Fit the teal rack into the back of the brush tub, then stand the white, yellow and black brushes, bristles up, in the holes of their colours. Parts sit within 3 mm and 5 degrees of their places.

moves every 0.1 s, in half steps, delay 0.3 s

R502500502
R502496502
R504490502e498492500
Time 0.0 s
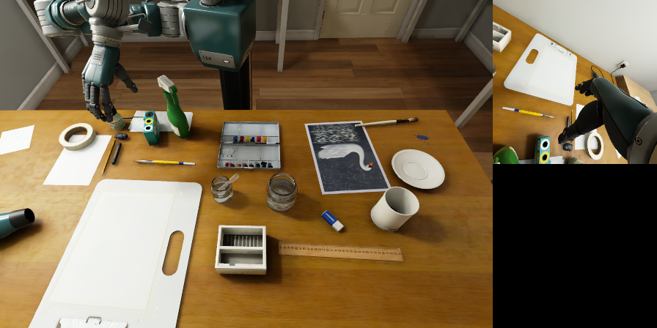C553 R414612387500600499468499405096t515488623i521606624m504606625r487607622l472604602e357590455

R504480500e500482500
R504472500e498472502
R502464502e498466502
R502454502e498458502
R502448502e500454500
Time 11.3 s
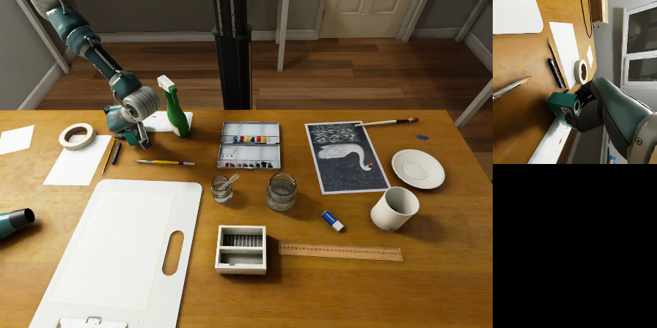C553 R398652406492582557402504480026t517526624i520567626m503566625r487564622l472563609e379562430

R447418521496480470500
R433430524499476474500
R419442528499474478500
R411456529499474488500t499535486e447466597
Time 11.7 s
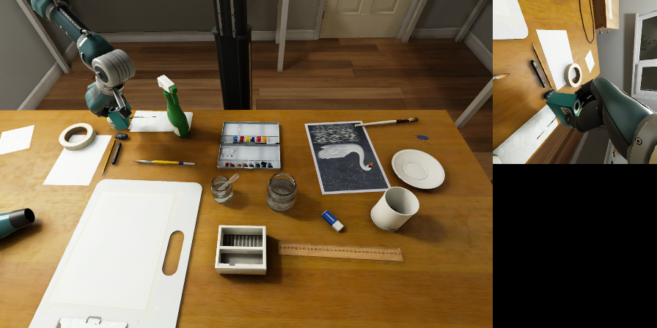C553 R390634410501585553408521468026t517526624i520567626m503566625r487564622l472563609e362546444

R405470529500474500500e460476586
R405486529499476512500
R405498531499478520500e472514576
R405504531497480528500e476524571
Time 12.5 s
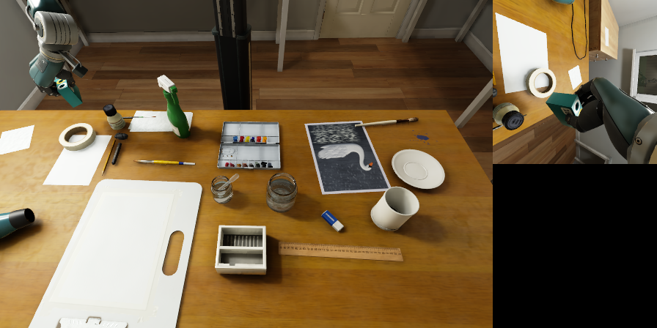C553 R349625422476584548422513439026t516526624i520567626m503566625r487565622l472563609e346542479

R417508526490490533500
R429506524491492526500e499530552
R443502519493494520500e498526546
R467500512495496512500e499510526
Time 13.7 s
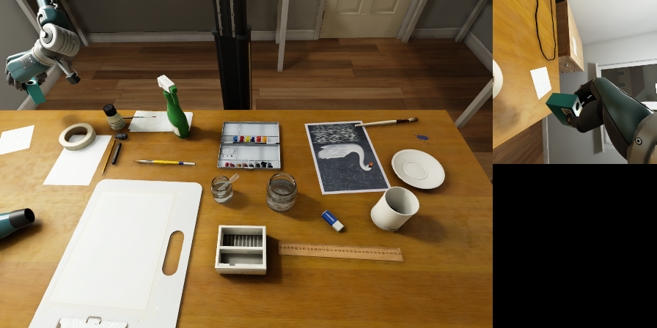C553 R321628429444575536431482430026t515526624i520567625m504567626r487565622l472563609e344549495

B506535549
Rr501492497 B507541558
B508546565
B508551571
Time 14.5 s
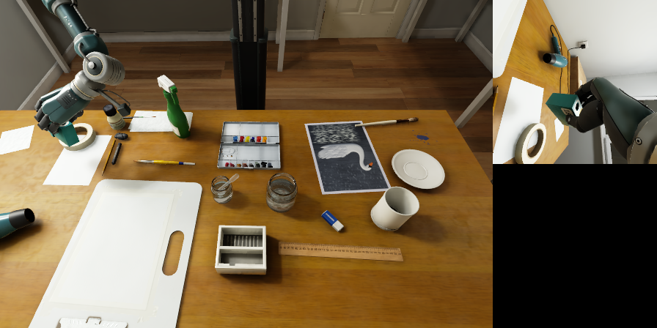C553 R379628374435574517456481412026t515526624i520567625m504566626r487565622l472563609e381549444

B508557580
B508555577
B508552572
B508547567
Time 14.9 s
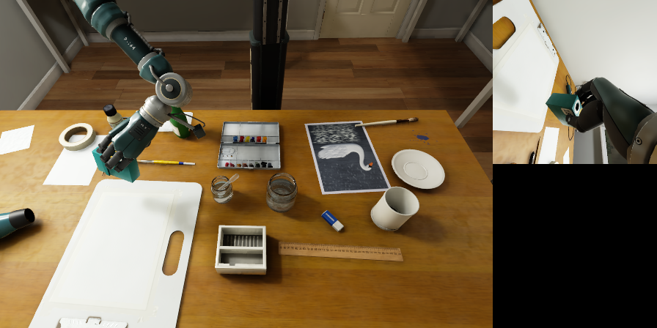C553 R433628345433574501478481404026t515526624i520567625m504566626r487565622l472563609e418549413

R500498502 B507542559
B506536550
B505529540
B504521530
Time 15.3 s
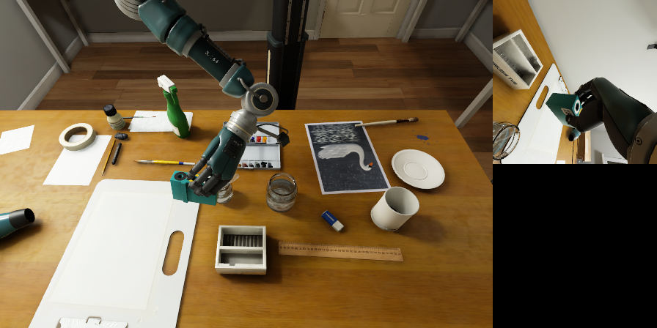C553 R483628331434574488497481402026t515526624i520567625m504566626r487565622l472563609e454549395

B503513519
hold
hold
hold
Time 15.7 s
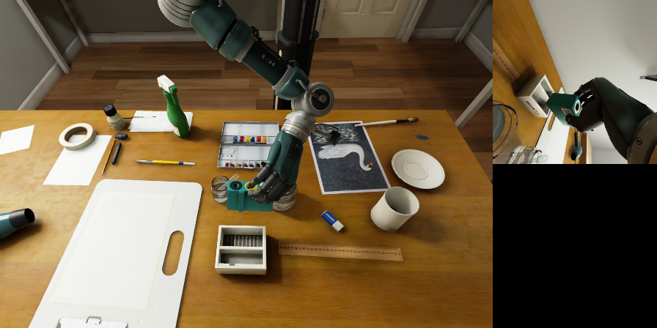C553 R507628328435574482506481402026t515526624i520567625m504566626r487565622l472563609e473549389

hold
hold
hold
hold
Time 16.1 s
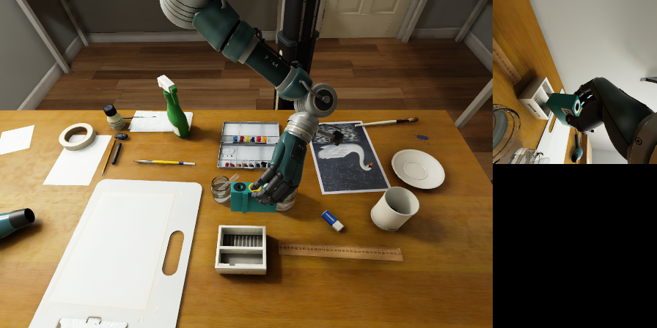C553 R506628328436574482506481402026t515526624i520567625m504566626r487565622l472563609e473549389

hold
hold
R493510478506504502500
R485524451514506501500
R480538429514506501500
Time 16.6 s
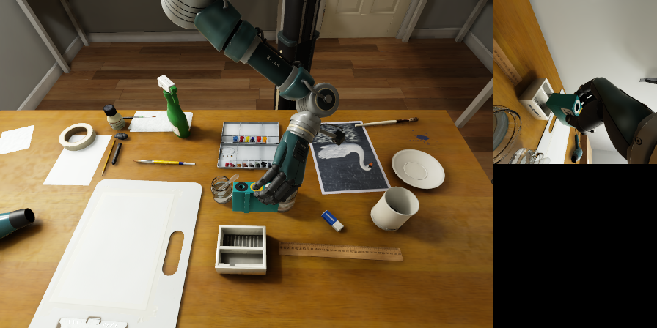C553 R507628328436574482506481402026t515526624i520567625m504566626r487565622l472563609e473549389

R476544421508504500500
R474542429498500500500
R477534443490496499500
R484528461486496499500
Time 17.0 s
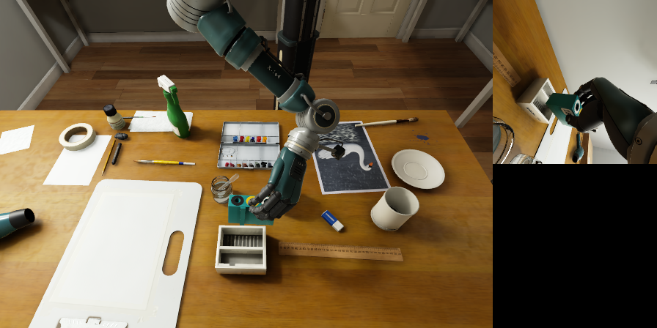C553 R503634317435575490503489401026t515526624i520567625m504566626r487565622l472563609e480551384

R491522474488496499500
R497512488
Re504498498
hold
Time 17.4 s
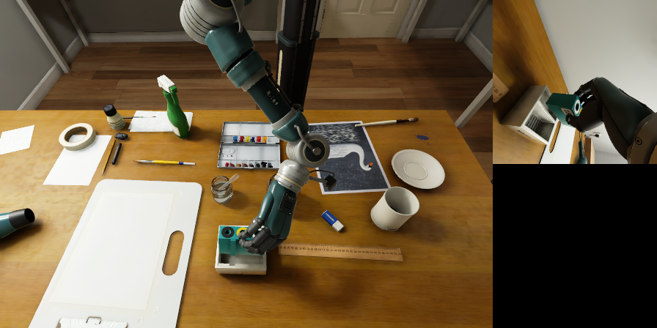C553 R499641305435575485504484401026t515526624i520567625m504566626r487565622l472563609e484555381

hold
hold
hold
hold
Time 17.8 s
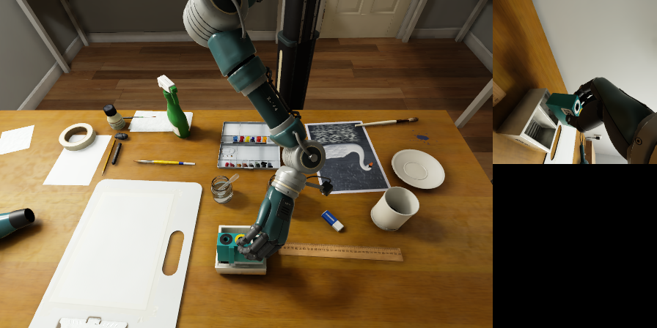C553 R499642304436575483505482402026t515526624i520567625m504566626r487565622l472563609e484555381

R500500504498500500500
R500502504498502502500
R500506504498504502500
R500508502
R500508502
R500508504
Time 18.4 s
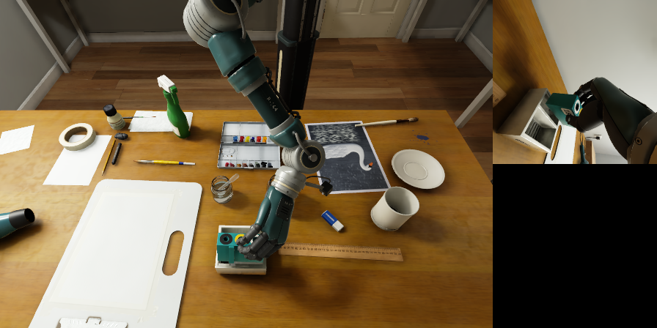C553 R498643304435574483504481402026t515526624i520567625m504566626r487565622l472563609e485556381

R504506504
R508502504
R506500502500500498500
R500500502499498490500
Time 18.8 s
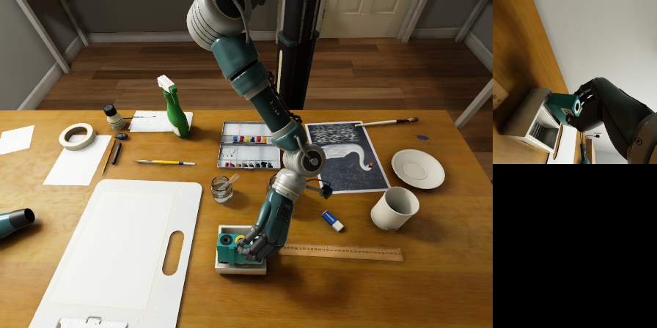C553 R498646304435574484503481402026t515526624i520567625m504566626r487565622l472563609e486557380

R494500504499498486500
R496498508
R501498510
R502498508
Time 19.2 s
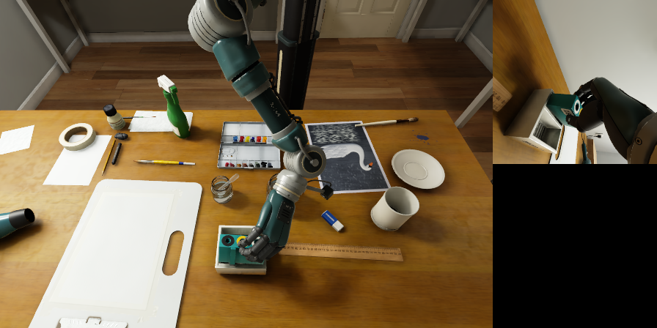C553 R499646304438577483503481402026t514526624i520567625m504566626r487565622l472563609e484557381

R500500504506500500500
R500500500512500499500
R502502496518500501500
R502504494518500501500
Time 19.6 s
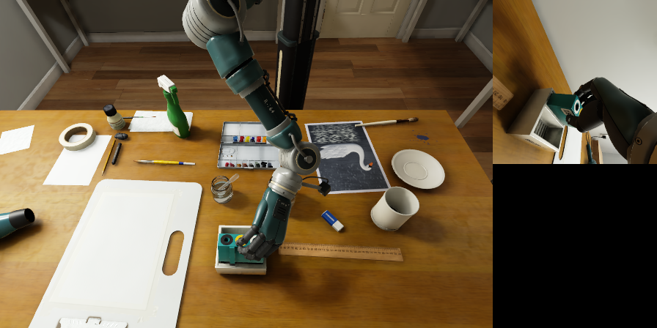C553 R498646305440578483503481402026t514526624i520567626m504566625r487565622l472563609e484557382

R502508494518500499500
R502508496516500499500
R502508498512500499500e519500489
R502510500510500499500
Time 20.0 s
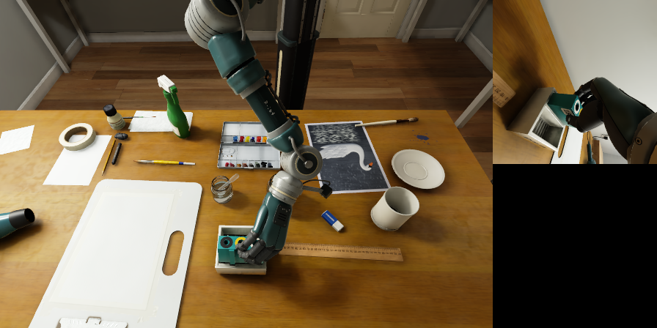C553 R498647303440579492503492400026t514526624i520567626m504566625r487565622l472563609e486556380

R502510500
R502510502
R500510502502500500500
R500510502
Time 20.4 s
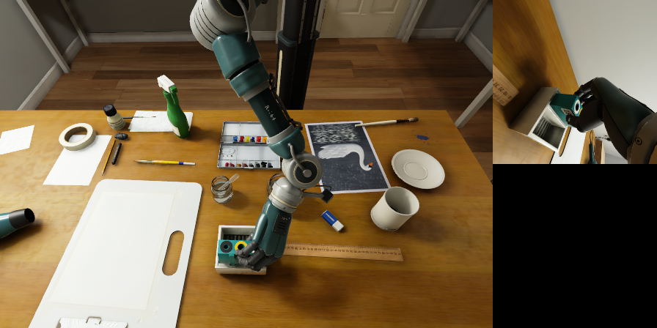C553 R498650302440580499502500400026t514526624i520567626m504566626r487565622l472563609e489556379

R502510502
R502510502
R502508504
R500506504
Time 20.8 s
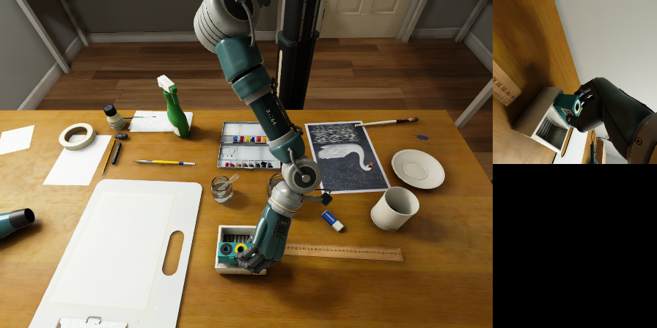C553 R498652302440580500502501400026t514526624i520567626m504566626r487565622l472563609e490558378

R502504502
R502504502
R502506504
hold
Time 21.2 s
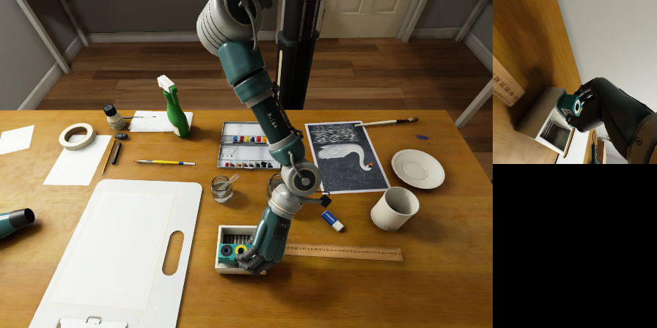C553 R498654302440580500502501400026t514526624i520567626m504566626r487566622l472563609e491559378

hold
R500498502500500500500
hold
hold
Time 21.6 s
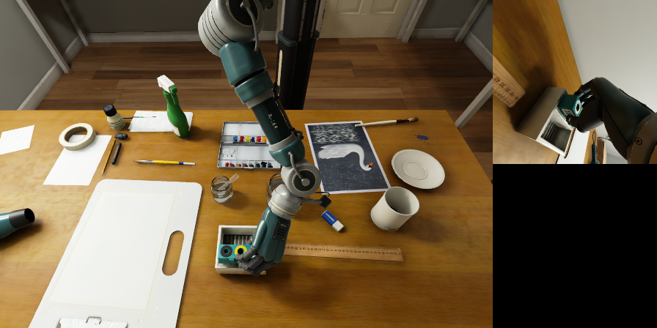C553 R498654302440580500502501400026t513526624i520567625m504567626r487566622l472563609e491559378

hold
hold
Rt502535486i501480493
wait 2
R502498504
Ri498481493r500492497
Rt500518495i499490497m500495498r500496499
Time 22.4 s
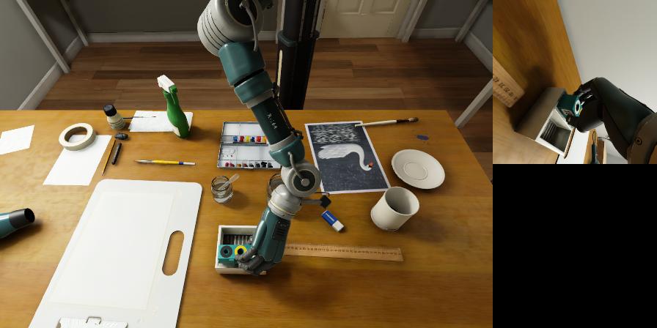C553 R498654302440580500502501400026t514526624i522566626m504566626r487566622l472563609e491559378

Rt499500500i501500500m500499500r501500500
Rt500499500i501501500m500501500r501501500l500501500
Rt500499500i501501500m500502500r500502500l500502500
Rt500499500i500502500m500502500r500502500l500503500
Rt500498500i500502500m500503500r500503500l500504500
Rt501495500i499505500m500505500r500506500l500510500
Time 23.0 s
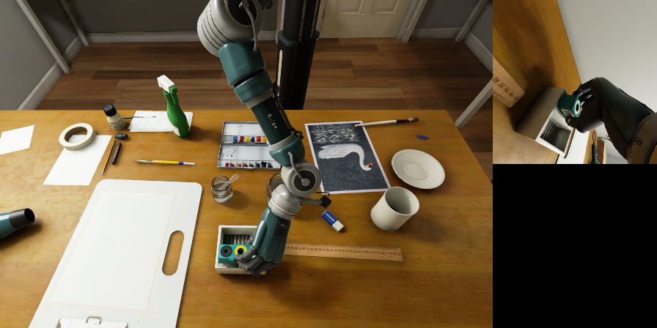C553 R498654302440580500502501400030t514523625i523568626m504568626r488567622l472563609e491559378

Rt501497500i499504500l500509500
Rt501499500i499502500m500502500
Rt500501500r500501499
R500494502t500497500i499504500m500504500r500504499l501505500
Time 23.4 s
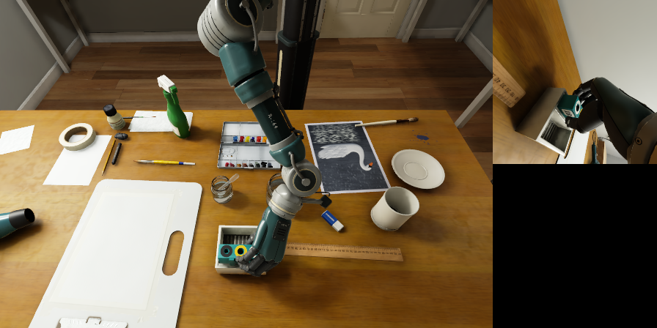C553 R498654302440580500502501400037t514520625i522572626m504572626r488572622l472571609e491559378

R500488502
R502474504500498500500
R502458504
R500452504
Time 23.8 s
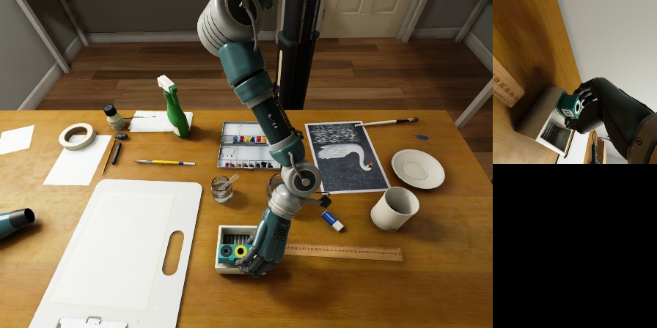C553 R498654302440580500502501400042t515518625i521575626m504575626r488576621l472577609e490559378

R500458502
R502470502
hold
hold
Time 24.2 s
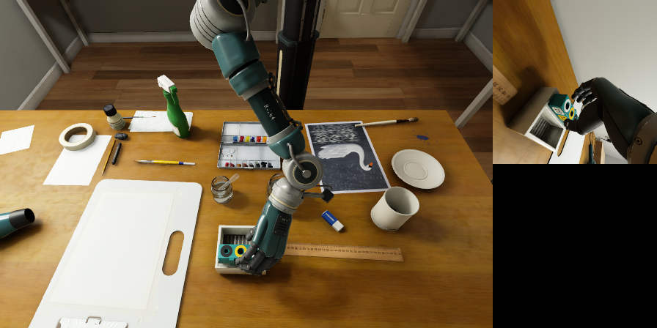C553 R498646302440580499503501400046t515516625i521577626m504577626r488577621l473579609e486555380

hold
Rt500499500i500502500m500499499
Rt500493501i499509501m500490495r500495498l500499500
Rt500483501i497519501m501477480r501478488l502484497
Rt500476499i495522499m502470462r502466468l506464482
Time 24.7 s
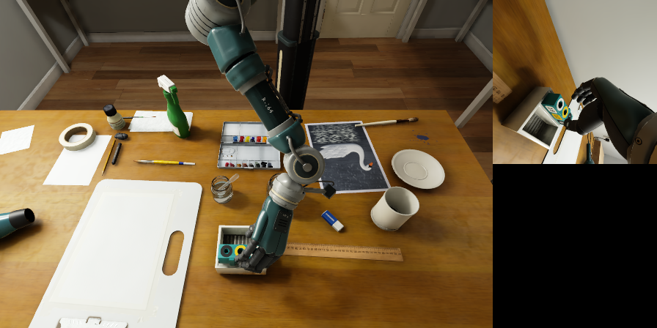C553 R498643302440580499503501400046t515516625i521577626m504577626r488577621l473579609e485554380

Rt501479497i496518496m502479459r502472455l506463461
Rm501491472r501486463l501480459
Rm500499489r501497481
Rm500500495r500499495l500502490
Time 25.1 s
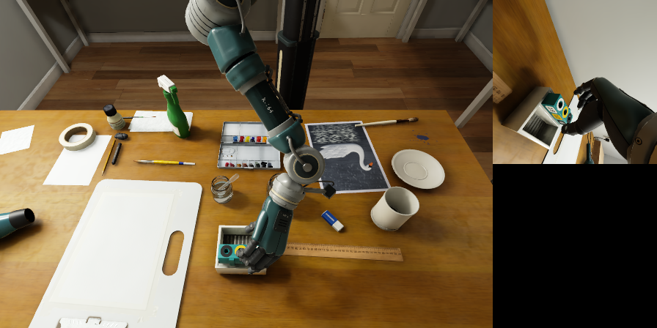C553 R498643302440580499503501400063t515496625i517600626m505548595r489547598l478550598e485554380

Rr500500495l501500495
hold
Rr500500498
R507494510502496500500t500511502i500496501r500500499
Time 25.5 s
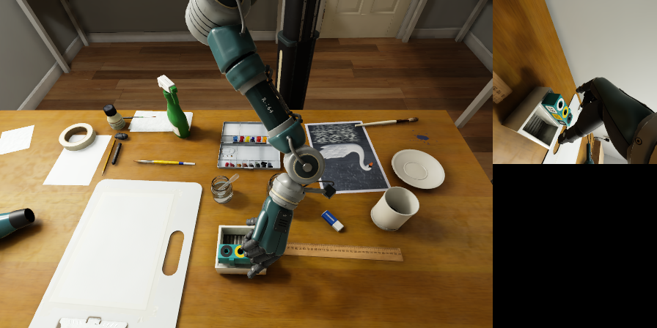C553 R498643302440580499503501400070t515488623i516602625m506544575r490540570l478540563e485554380

R521490525506488500500t500516501i500490500
R536490540510478497500t499516498i499490500
R549492552514470497500t499512492i499494498e477486513
R555496557516466497500t501512484i500492490e481484511
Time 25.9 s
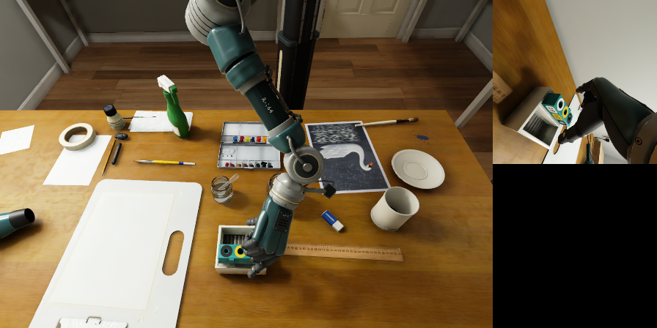C553 R499643303440580499505502400062t515493624i516598626m506544574r490540566l479539560e484553381

R557498559518466497500t501509486i501489482
R557500557518466497500t501510490i501490484
R557500557516466497500t501511496i501491492
R557500557516464499500i501490499
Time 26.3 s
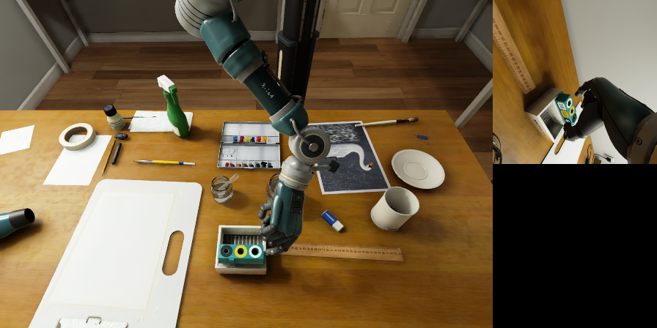C553 R510642313443582494527512405036t516513613i515584620m506544574r490540566l479539560e479550384

R555502557518464499500t500503500i501495500
R555504557518466499500i501495500e502492498
R555504557516466499500e506494496
R557504557516464499500t500501500e508492494
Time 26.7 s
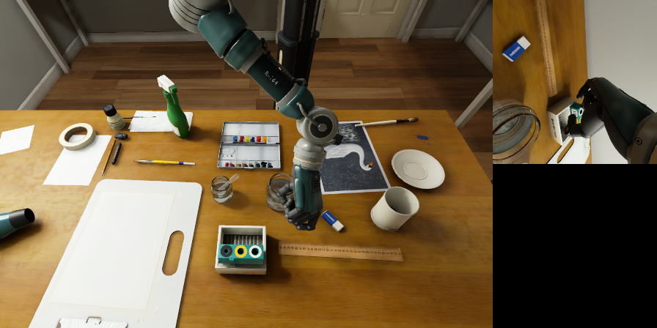C553 R522642324446583489551522417018t517524606i517571608m506544574r490540566l479539560e477549385

R555506557516464501500t501502500e508496494
R555504557516464501500t500503499i500495498r500501499l500500499e506506496
R555506557516464501500t500501500i500499500r500501500e510510493
R555506557514464501500t500502499i500498499
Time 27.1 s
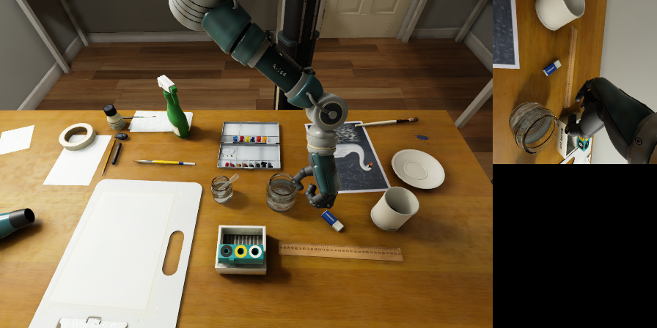C553 R534644335449585485570531436017t517524607i517568608m506544574r490540566l479539560e479548384

R557506555514464499500t500501500i500502500l501500500
R555508555514464499500i500501500
R553508557514464501500
R553508557514464501500
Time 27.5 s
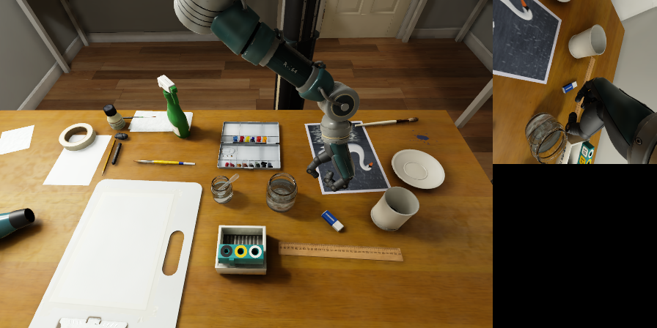C553 R546645346453586481584537460013t517527606i518566607m506544574r490540566l478539559e482549382

R555508555514464501500
R555510555514464501500e543500478
R553510555512464501500e547498478
R553510555512464501500e547502480
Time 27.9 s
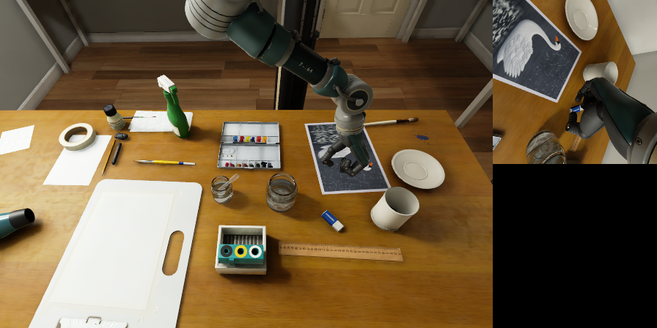C553 R558647357458588478591540487013t517527606i518567607m506544574r490541566l479539559e489550378

R553510555512464499500e553506481
R553510555512464499500
R553510555512464499500
R553510557514464499500
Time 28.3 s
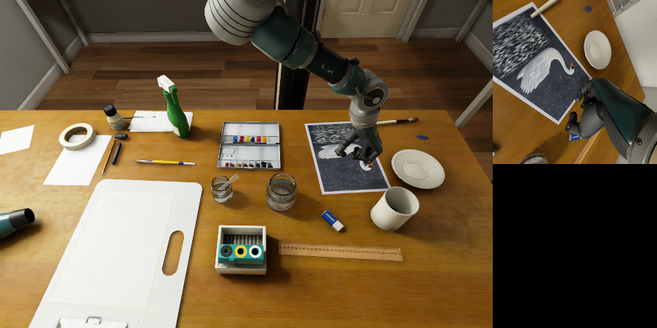C553 R569649368463590475590541516013t517527606i518567607m506544574r490541566l479539559e500551373

R553510557512462499500
R553512555512462499500
R553512555512464499500e568514492
R553512555512464497500e566512495
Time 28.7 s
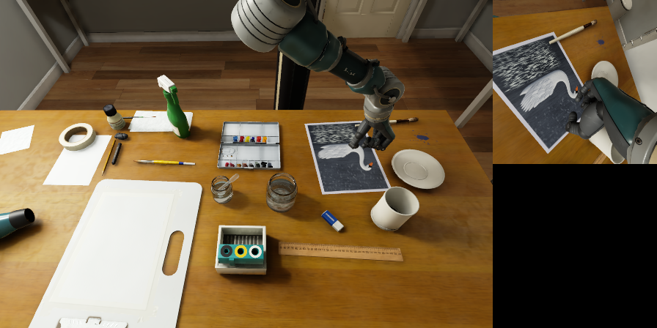C553 R581652379470592475582538542013t517527606i518567607m506544574r490541566l479539559e512553370

R553510555512464497500
R551512555512464497500
R553512557514462497500
R553512557514462497500
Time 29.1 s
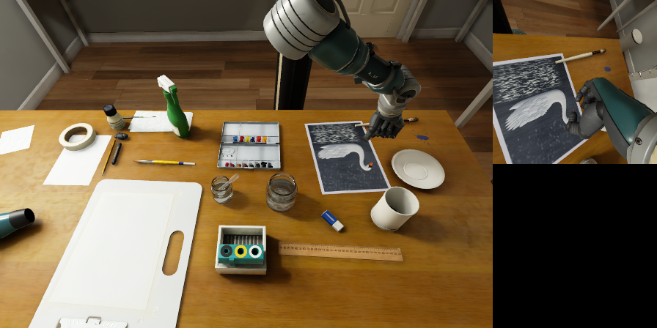C553 R594655392479595475565532568013t517527606i518567607m506544574r490541566l479539559e526556368

R553512555512464497500
R553512555512464497500
R553514555514464497500e563536521
R553514555514464495500e565538525
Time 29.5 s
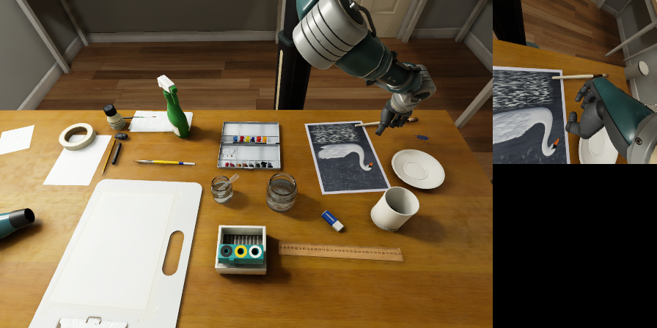C553 R604657402486597479547525584013t517527606i518567607m506544574r490541566l479539559e539563370

R553514555514464495500e562540529
R555514555514464495500e562540533
R555516557514464495500
R551518553514466495500
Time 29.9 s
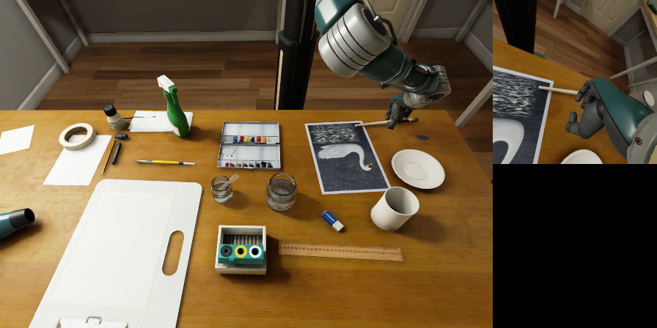C553 R616661413493599486524516596013t517527606i518567607m506544574r490541566l479539559e552570375

R545518548514470497500
R538518538510476497500
R528518529508482498500
R517516519504490498500
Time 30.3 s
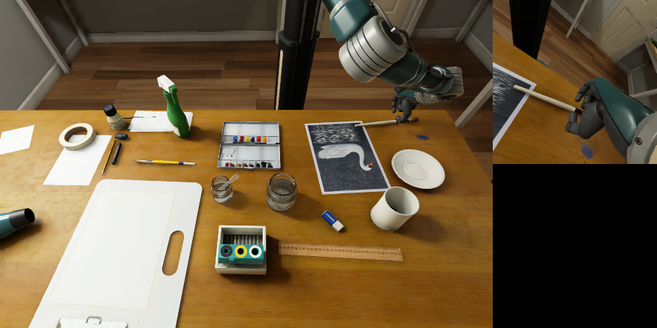C553 R627664424498600495499505600013t517527606i518567607m506544574r490541566l479539559e565579383

R507508510502496498500
hold
hold
R500500500
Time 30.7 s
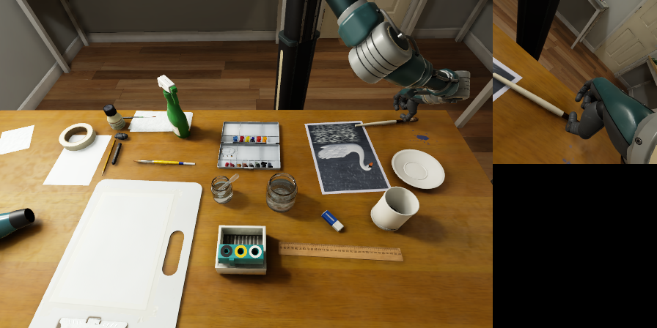C553 R632668430500600500488500599013t517527606i518567607m506544574r490541566l479539559e570583389

hold
hold
hold
R500500500
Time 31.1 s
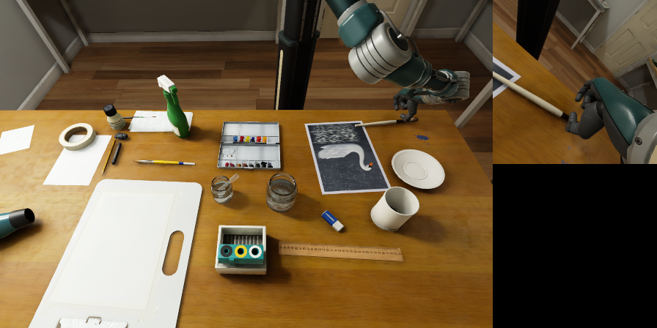C553 R632668430500600500488500599013t517527606i518567607m506544574r490541566l479539559e570583389

R502502496
R504504492
R504504492500500502500
R504504494
R504506494
